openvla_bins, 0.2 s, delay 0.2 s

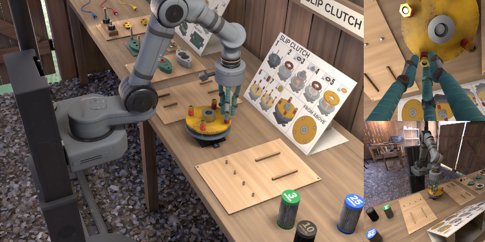R 160 -28 1540, 1 80 61, -76 -38 52, 25. Base. Camera 1027, -1 -80 -60

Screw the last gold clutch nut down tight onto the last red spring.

128 128 128 127 61 77 49 128 128 128
